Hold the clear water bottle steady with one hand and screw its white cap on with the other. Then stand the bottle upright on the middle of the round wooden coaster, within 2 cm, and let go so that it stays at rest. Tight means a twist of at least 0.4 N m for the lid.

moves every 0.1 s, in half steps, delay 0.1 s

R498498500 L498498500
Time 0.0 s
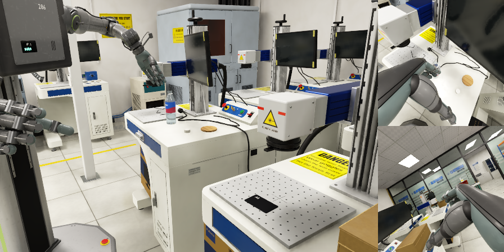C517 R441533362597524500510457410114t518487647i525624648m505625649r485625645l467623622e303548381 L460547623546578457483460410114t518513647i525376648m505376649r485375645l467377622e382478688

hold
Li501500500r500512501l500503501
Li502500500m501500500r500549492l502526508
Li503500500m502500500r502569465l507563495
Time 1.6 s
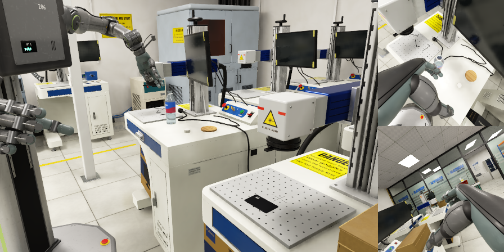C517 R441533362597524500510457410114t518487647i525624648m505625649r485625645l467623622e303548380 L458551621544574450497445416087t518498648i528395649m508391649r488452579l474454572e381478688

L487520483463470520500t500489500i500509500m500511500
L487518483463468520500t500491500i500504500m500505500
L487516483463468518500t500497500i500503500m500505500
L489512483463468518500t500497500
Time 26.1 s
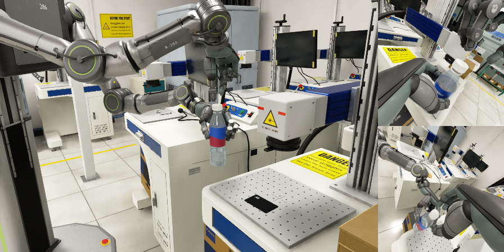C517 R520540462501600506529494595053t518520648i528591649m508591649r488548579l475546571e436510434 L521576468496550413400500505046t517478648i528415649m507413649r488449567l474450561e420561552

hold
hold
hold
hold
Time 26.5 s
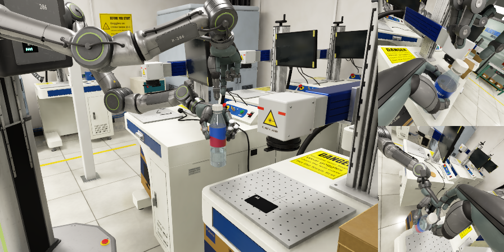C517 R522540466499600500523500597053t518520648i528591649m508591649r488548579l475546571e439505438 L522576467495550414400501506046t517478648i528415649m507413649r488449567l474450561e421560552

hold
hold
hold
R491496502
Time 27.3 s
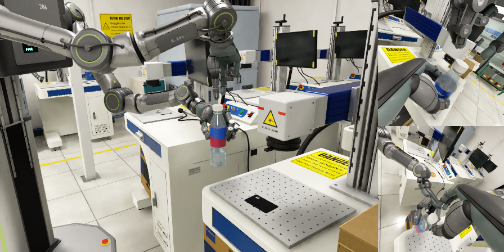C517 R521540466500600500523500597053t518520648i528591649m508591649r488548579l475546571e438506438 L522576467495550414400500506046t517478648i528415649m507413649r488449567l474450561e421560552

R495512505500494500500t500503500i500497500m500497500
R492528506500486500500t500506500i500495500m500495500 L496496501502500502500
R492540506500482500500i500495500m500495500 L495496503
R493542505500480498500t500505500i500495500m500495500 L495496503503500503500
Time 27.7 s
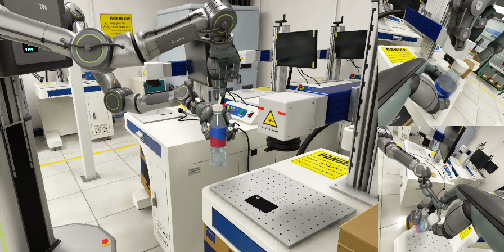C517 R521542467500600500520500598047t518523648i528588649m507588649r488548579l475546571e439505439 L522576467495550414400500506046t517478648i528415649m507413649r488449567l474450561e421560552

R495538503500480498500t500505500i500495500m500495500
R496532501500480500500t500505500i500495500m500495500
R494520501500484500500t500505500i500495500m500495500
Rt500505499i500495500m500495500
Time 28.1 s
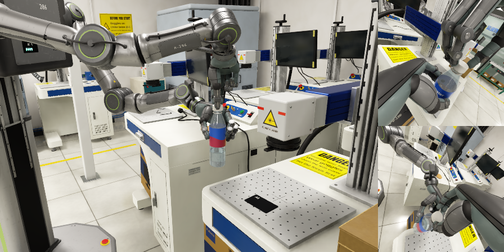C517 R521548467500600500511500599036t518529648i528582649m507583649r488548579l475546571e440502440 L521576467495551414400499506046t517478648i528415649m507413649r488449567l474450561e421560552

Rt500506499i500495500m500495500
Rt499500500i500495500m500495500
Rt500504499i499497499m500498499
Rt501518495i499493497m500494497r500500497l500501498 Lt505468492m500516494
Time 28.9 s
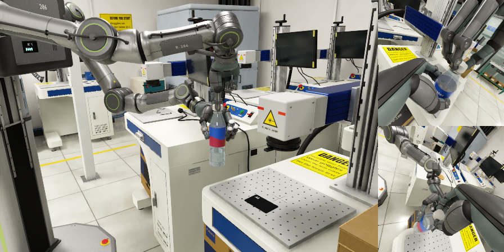C517 R521550467500600500506500600023t518535647i528576649m507576648r488548575l475547568e441500441 L521576467495551414400499506046t518478648i528415649m508413649r488449567l474450561e421560552

R494496501500540498500r500500497l500501497
R494496501500546498500t504530489r500501497l500500497
R494496501500548498500
R495498503500554500500r500501497l500501497
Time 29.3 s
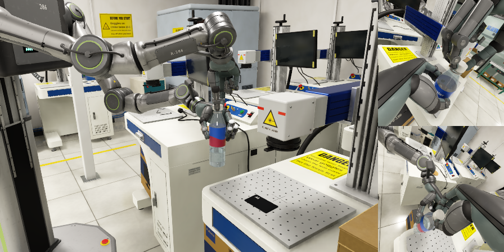C517 R521550467500600500524500597023t517535647i529576649m507576648r488548571l475548564e437511439 L521576467494551414400499506046t518478648i528415649m508413649r488449567l474450561e421560552

R497498503500572500500
R497498503500590500500t505530489r500501497
R498498502500604500500
R498498502500614498500
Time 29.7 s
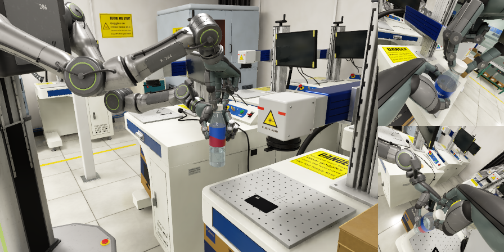C517 R521550467500600500557501582023t517535647i529576649m507576648r488549568l474549561e431524440 L521576467494551414400499506046t518478648i529415649m508413649r488449567l474450561e421560552

R498498502500620498500r499502499l500501500
R498498502500626498500
R498496500498628498500
R498498500498630500500
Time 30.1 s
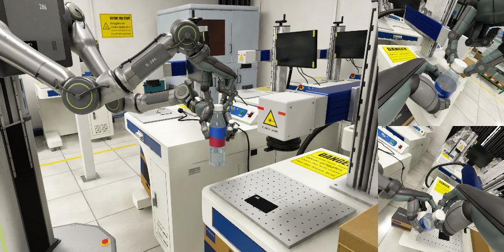C517 R521551467499600500592500540023t517535647i529576649m506576648r488551567l474549561e423536449 L521576467494551414400499506046t518478648i529415649m508413649r488449567l474450561e421560552

R498498500498630500500
R498498500498628500500
R498498500496624499500
R498496500496620501500t506530489i497485495
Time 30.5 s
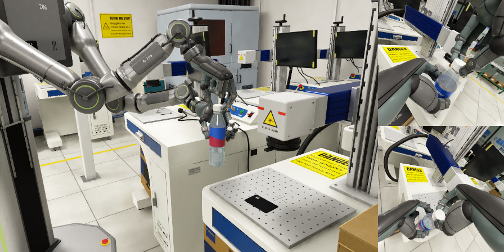C517 R521551467500600502593501462023t517535647i529576649m506576648r488551567l474550561e422537464 L521576467494551414400499506046t518478648i528415649m508413649r488449567l474450561e421560552

R498496502496614501500
R498496500496610501500
R496498499496596501500 Lt502468492
R494496499498580502500
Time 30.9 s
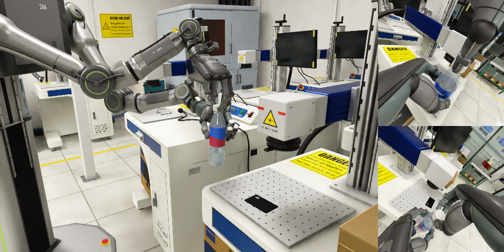C517 R522551467500600501552501414023t518535647i528576649m506575648r488551567l474550561e427526472 L521576467494551414400499506046t519478648i528415649m508413649r488449567l474450561e421560552

R494496499498566502500
R495496497500558502500
R495496497500554502500
R495496497500542500500
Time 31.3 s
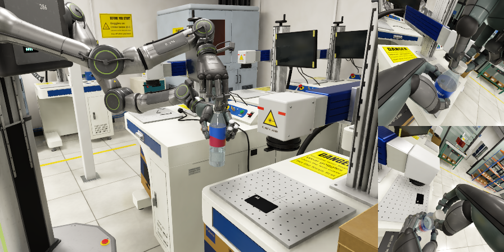C517 R522551467500600500513500401023t518535647i528576649m506575648r488551567l474550561e434513474 L521576467494551414400498506046t518478648i528415649m508413649r488449567l474450561e421560552

R492496498500526500500
hold
hold
hold
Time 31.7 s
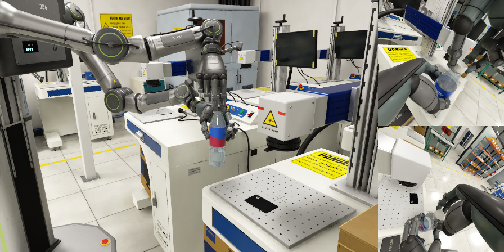C517 R522551467500600500496500400023t518535647i528576649m506575648r488551567l474550561e438503474 L521576467494551414400498506046t518478648i528415649m507413649r488449567l474450561e421560552

hold
hold
hold
R495496497
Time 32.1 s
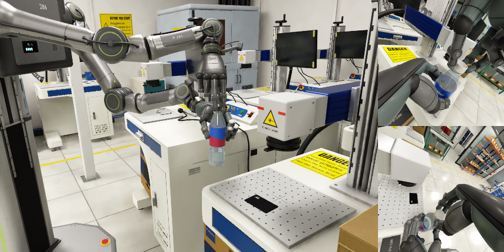C517 R522551467500600500495500400023t518535647i528576649m506575648r488551567l474550561e438502474 L521576467494551414400499506046t518478648i528415649m507413649r488449567l474450561e421560552

R493496494 L496496499
hold
hold
Ri497484495m500487495
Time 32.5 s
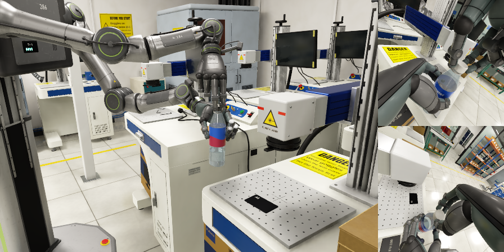C517 R521551467500600500495500400023t518535647i528576649m506575648r488551567l474550561e438503474 L521576467494551414400499506046t518478648i528415649m507413649r488449567l474450561e421560552

hold
hold
Rt503520494i498489497m500491497
Rt501505499i500497499m500498499
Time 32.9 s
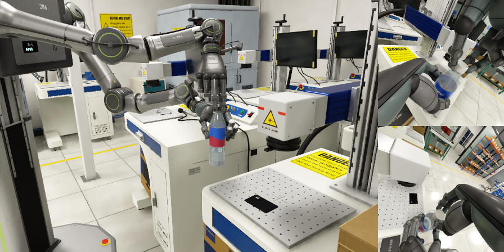C517 R521551466500600500495500400023t518535647i528576649m506576648r488551567l474550561e438503474 L521576467494551414400499506046t518478648i528415649m507413649r488449567l474450561e421560552

Rt500499500i501500500m500500499
Ri500501500m500501500
Rt500500499
Ri500501500m500501500
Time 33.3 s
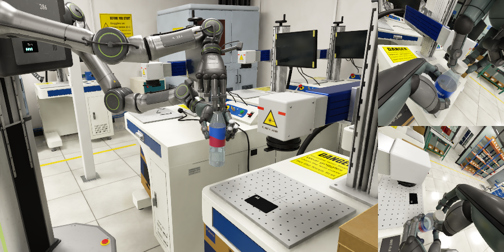C517 R521551466500600500495500400027t518532648i529577649m506577648r488551567l474550561e438503474 L521576467494552414400499506046t518478648i528415649m507413649r488449567l474450561e421560552

Rt501497500i500504500m500504500
Rt501494500i500507500m500507500r500498503l501498503
Rt500495501i500505500m501506501r501496504l500499503
Rm501503501r500498507l501498506
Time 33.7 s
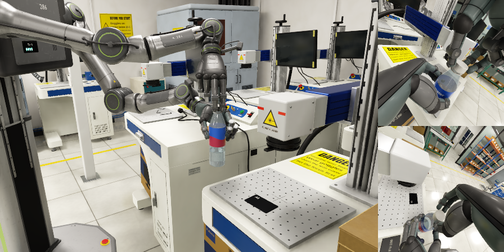C517 R521551466500600500495500400032t518531647i528580649m506580648r488551567l474550561e438503474 L521576467494551414400499506046t518478648i528415649m508413649r488449567l474450561e421560552

R494498499500496500500l500499504
R496498499500480500500t500501500r500500503
R494498501500464500500t500501500r500500502l500500502
R494498501500452500500r500500502
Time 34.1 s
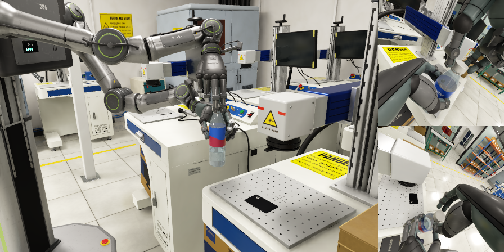C517 R522551466500600500497500400040t518527648i528584649m507585649r488548574l474547567e438504474 L521576467494551414400499506046t518478648i528415649m508413649r488449567l474450561e421560552

R494498499500446500500r500500503l501500502
R494498499500438500500l501500502
R496498499500422498500r500500502
R494498501500408498500l500499501
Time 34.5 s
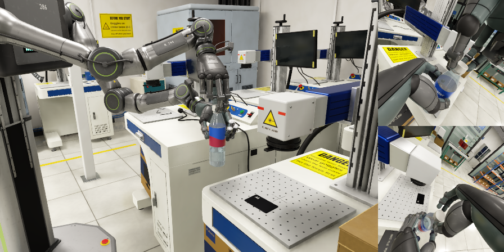C517 R521551467500600500526500403039t518527648i528584649m507585649r488548577l474547569e432517473 L521576467494551414400499506046t518478648i528415649m508413649r488449567l474450561e421560552

R494498499500396498500
R494496499498390498500
R497496497498384498500
R496498499498376498500
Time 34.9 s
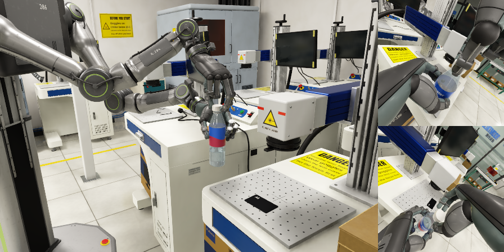C517 R521551467499600501571501430039t518527648i528584649m507585649r488548578l474546571e424532470 L521576467494551414400499506046t518478648i528415649m508413649r488449567l474450561e421560552

R496498499500372498500
R496498499500370498500
R496496499502372498500
R494496499502372500500
